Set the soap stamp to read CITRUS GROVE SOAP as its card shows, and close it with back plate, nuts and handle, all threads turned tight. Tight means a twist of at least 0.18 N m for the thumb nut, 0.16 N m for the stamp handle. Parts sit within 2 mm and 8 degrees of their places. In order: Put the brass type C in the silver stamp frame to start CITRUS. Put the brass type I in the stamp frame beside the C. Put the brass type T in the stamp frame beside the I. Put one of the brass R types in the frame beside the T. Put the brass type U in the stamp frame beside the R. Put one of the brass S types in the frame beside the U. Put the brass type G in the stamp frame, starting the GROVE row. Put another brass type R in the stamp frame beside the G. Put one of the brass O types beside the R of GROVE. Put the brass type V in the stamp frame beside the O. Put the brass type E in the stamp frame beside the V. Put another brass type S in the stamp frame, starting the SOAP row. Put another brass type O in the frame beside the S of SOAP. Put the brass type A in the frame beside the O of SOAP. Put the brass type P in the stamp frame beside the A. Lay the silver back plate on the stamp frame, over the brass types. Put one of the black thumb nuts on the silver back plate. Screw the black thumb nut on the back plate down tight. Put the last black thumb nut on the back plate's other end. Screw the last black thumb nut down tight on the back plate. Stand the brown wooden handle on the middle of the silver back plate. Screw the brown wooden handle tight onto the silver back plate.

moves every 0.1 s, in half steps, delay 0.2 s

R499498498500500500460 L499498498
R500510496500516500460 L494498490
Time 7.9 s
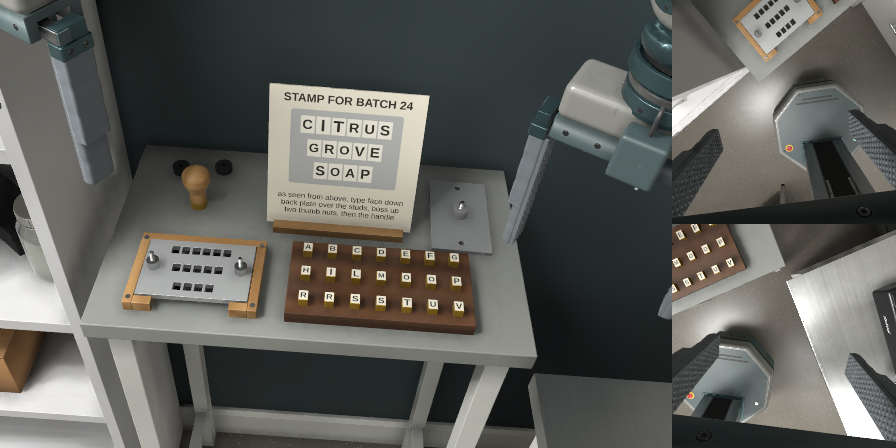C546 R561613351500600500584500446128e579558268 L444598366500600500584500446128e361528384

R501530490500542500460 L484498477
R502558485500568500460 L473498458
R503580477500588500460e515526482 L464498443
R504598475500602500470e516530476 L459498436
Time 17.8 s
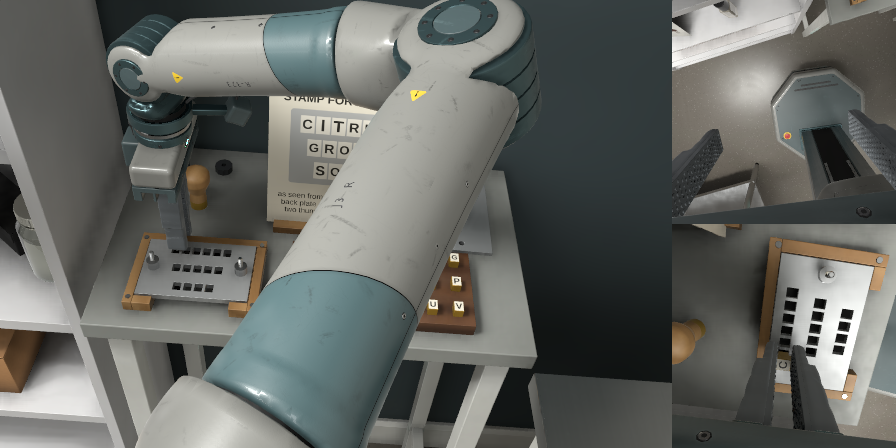C546 R459669404500600500497500400014e530576365 L395598352500600500599500483128e311524348

R501506497
R501512497
R502516499
R502518499
R501518497
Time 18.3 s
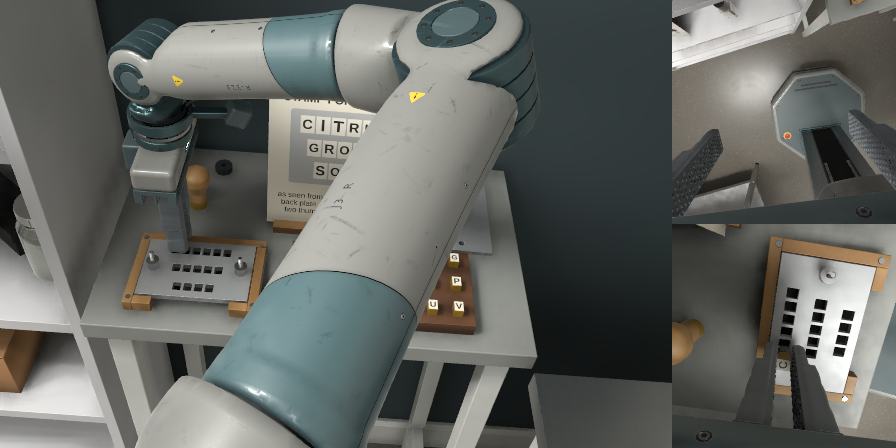C546 R459670404500600500498500400014e530576366 L395598352500600500599500483128e311524348

R501512497
hold
hold
hold
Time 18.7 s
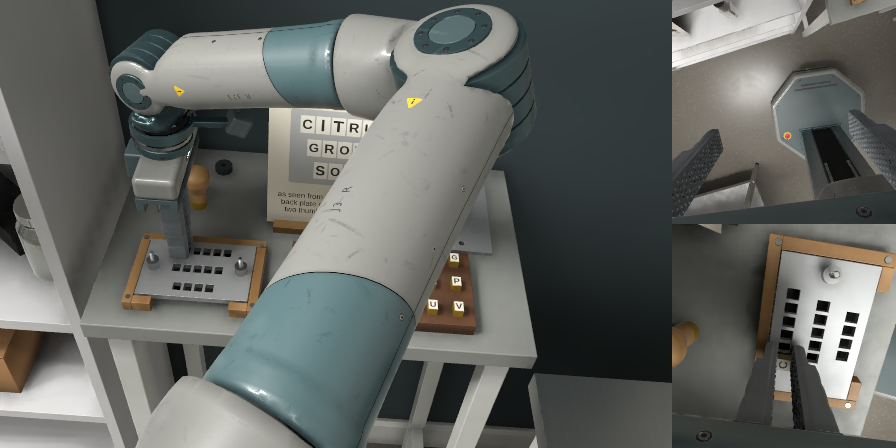C546 R459673404500600500498500400014e530578366 L395598352500600500599500483128e311524348

R501498497500500500510
R501498497500500500505
hold
hold
R502486499
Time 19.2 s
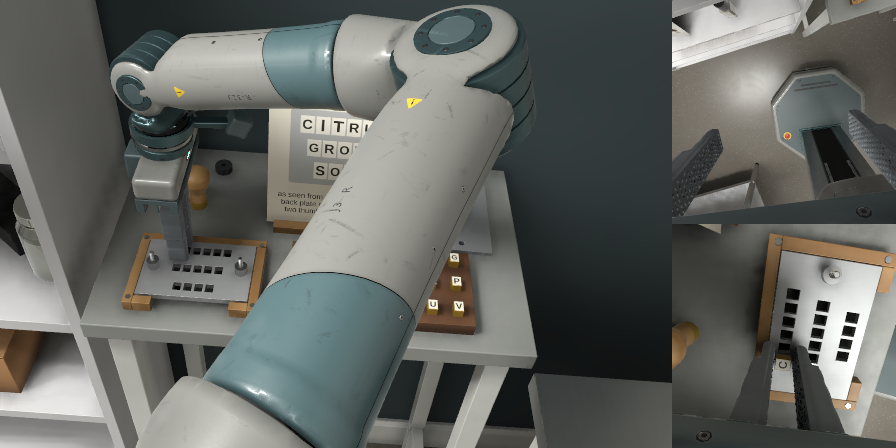C546 R459673404500600500498500400019e530578366 L395598352500600500599500483128e311524348

R502466499
R506450499
R513444495
R534450491e526468477
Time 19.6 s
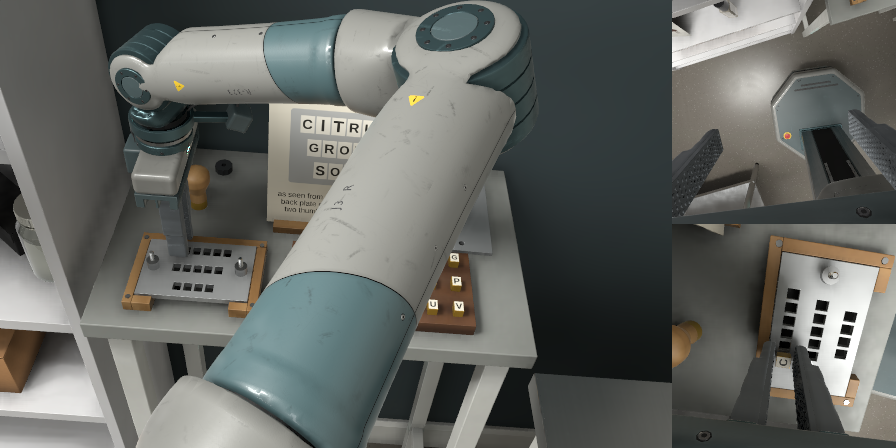C546 R459670404500600500498500400019e530577366 L395598352500600500599500483128e311524348

R560458488
R588472483
R606482479
R617492477
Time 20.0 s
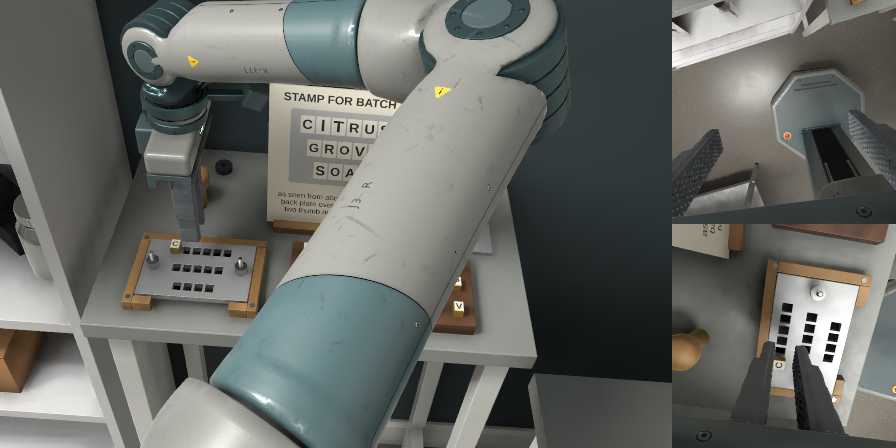C546 R466663403500600500498500400019e535572362 L395598352500600500599500483128e311524348

R619496478
R619500478e583506432
R619500478
R613504479
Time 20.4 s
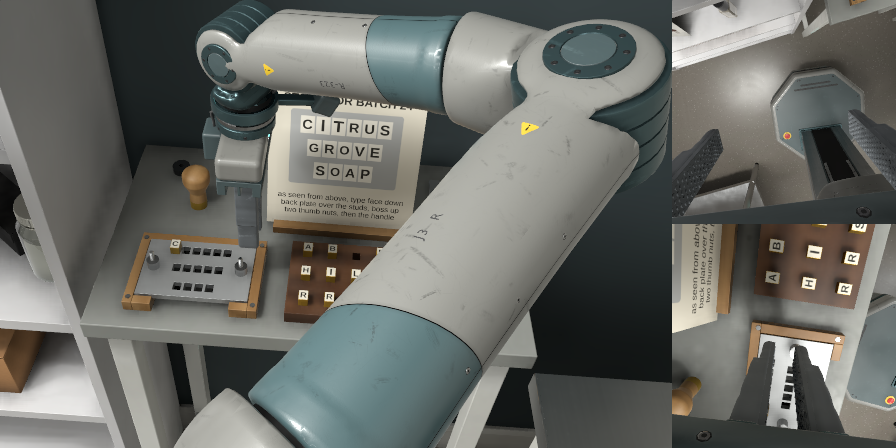C546 R485661399500600500498500400019e550572352 L395598352500600500599500483128e311524348

R604512480
R585522482
R562534487499502498500
R535538493
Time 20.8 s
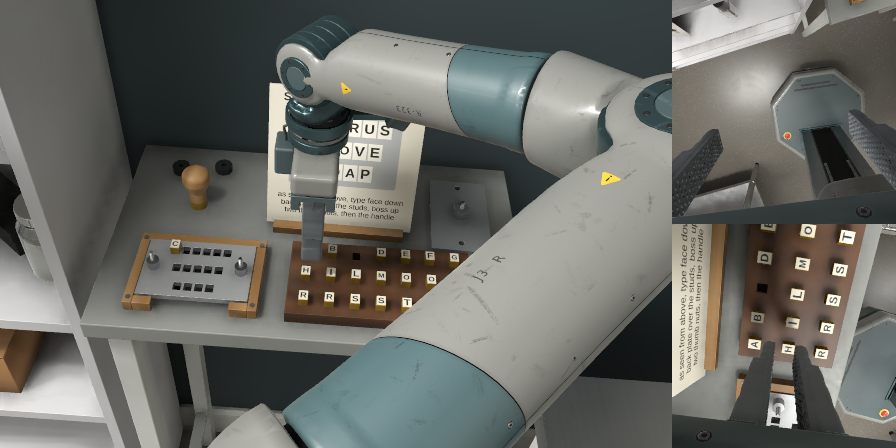C546 R505663396499600500498500400019e564575338 L395598352500600500599500483128e311524348

R517540497
R503536498e500514504
R499532498
R499522498
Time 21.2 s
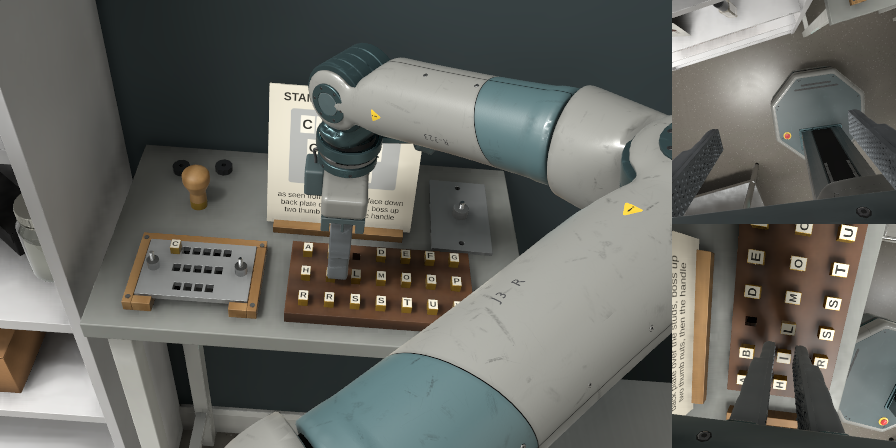C546 R510669395500600499497499400019e567578336 L395598352500600500599500483128e311524348

hold
R498504497
hold
hold
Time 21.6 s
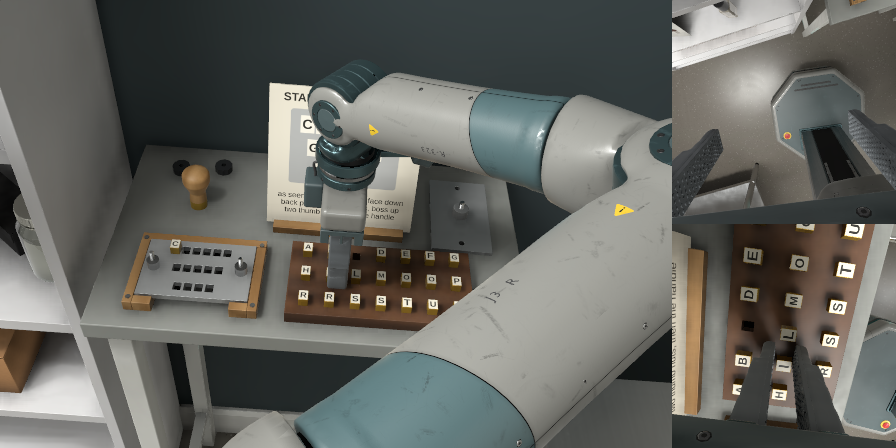C546 R510673395500600500497500400019e566580337 L395598352500600500599500483128e311524348

R499498498
hold
hold
hold
R497498499
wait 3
R499498498501500502488
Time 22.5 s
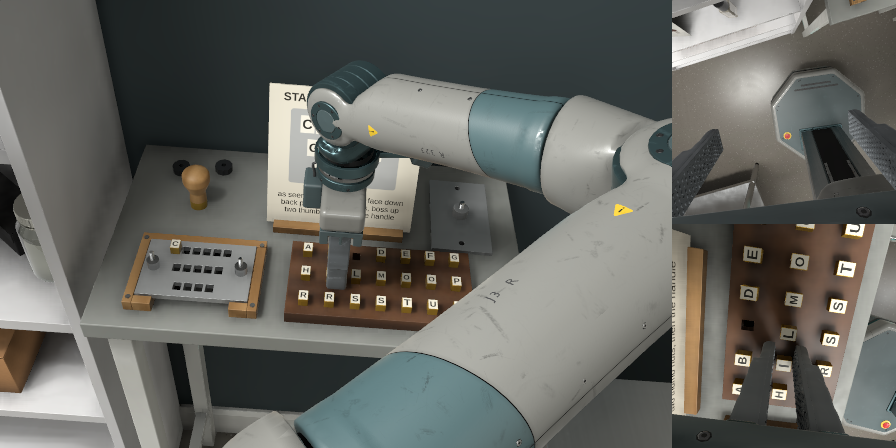C546 R510673395500600500497500400019e566580337 L395598352500600500599500483128e311524348

hold
hold
hold
R499494498
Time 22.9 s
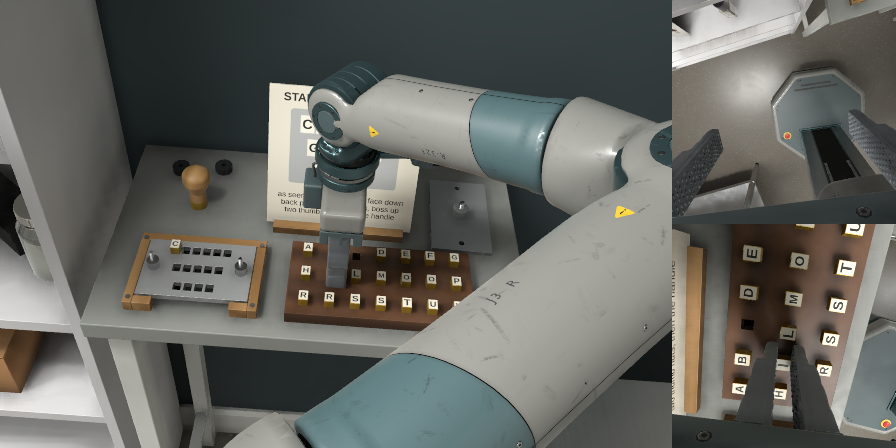C546 R510673395499600500497500400014e567580337 L395598352500600500599500483128e311524348

R499478498
R497458499
R488444500502500499500
R476440503
R446446507e468466528
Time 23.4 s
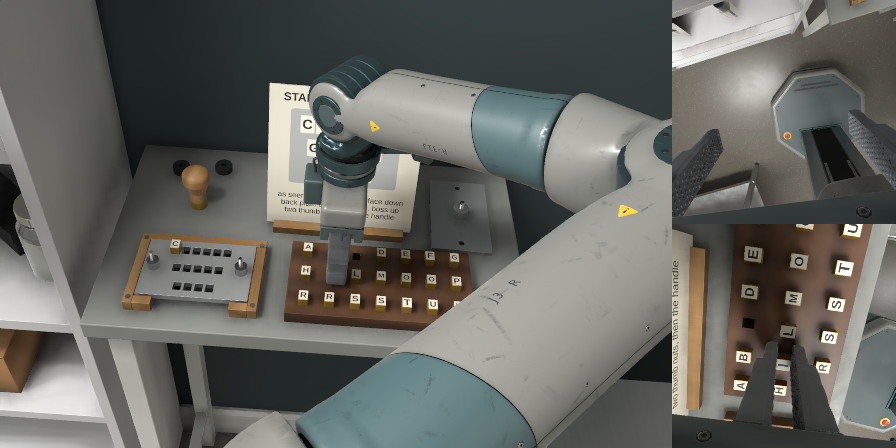C546 R510671395499600500497500400014e567579336 L395598352500600500599500483128e311524348

R415458513e446468553
R387474518e426474572
R371488521e414484582
R363494521e406494584
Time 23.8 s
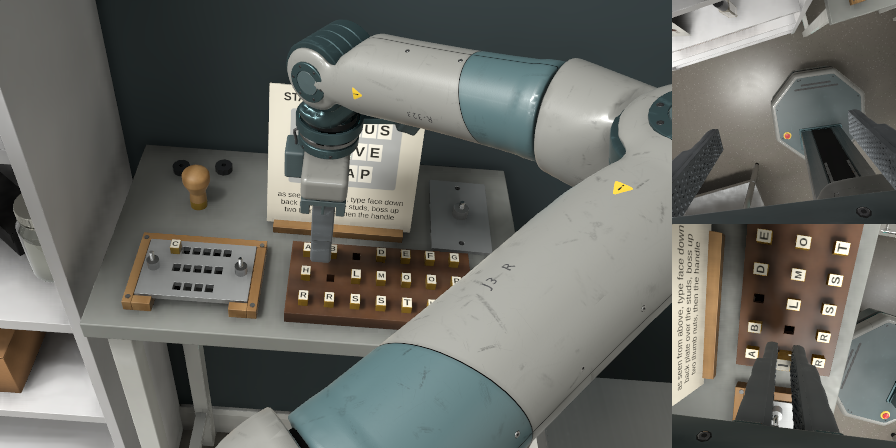C546 R502662396500600501497501400014e563573340 L395598352500600500599500483128e311524348

R363498521e401494580
R371504518
R386512516
R412524513
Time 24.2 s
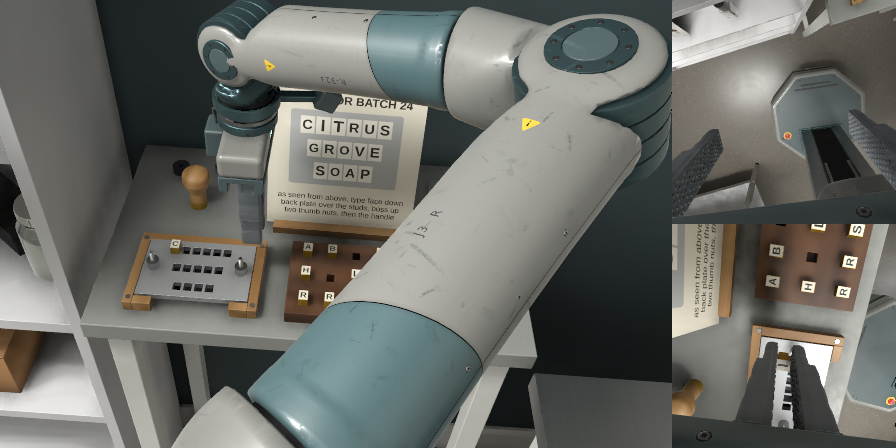C546 R480660401501600500497500400014e547571353 L395598353500600500599500483128e311524348

R441534510
R467538503
R488536500
R496524498
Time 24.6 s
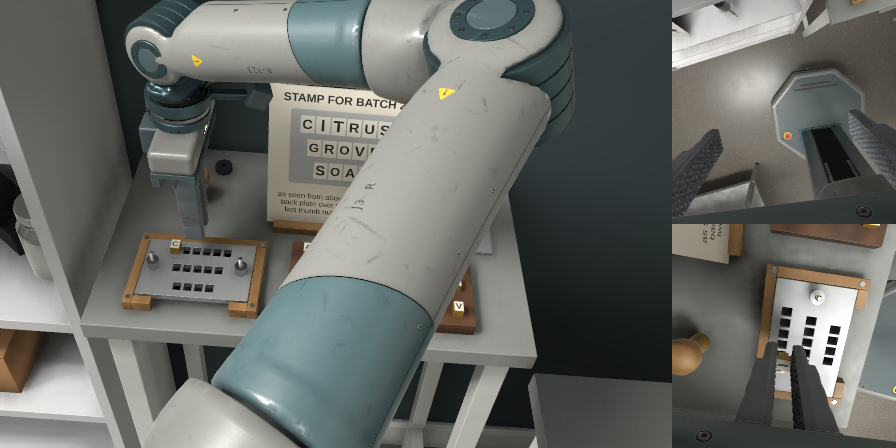C546 R463665403500600500497500400014e534574363 L395598352500600500599500483128e311524348

R501512497
hold
hold
R502502499
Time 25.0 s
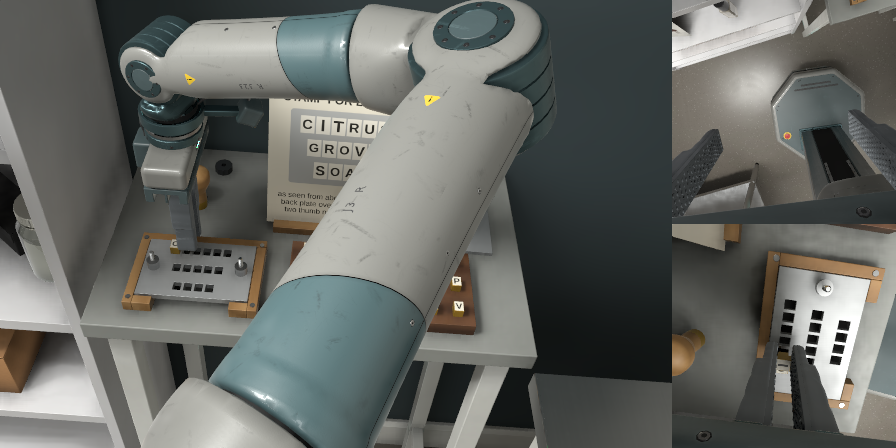C546 R462669404500600500497500400014e533576364 L395598352500600500599500483128e311524348

R502506499
R502512499
R501516497
R501518497
R501516497
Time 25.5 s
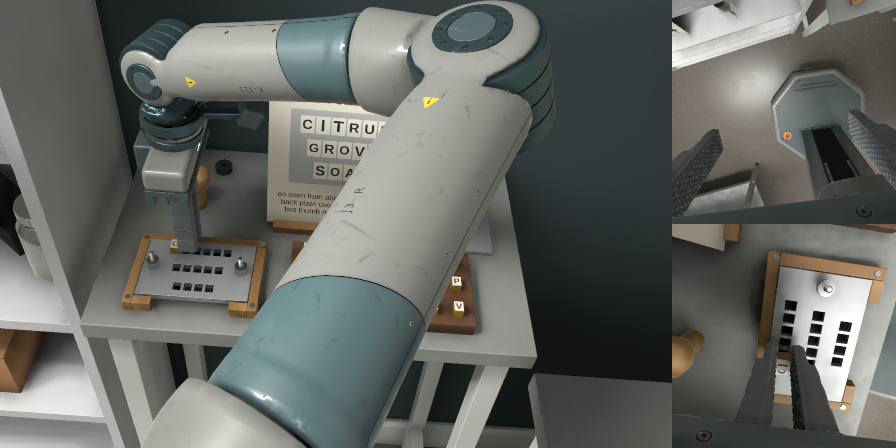C546 R462670404500600500497500400014e533576364 L395598352500600500599500483128e311524348

R501512497
hold
hold
hold
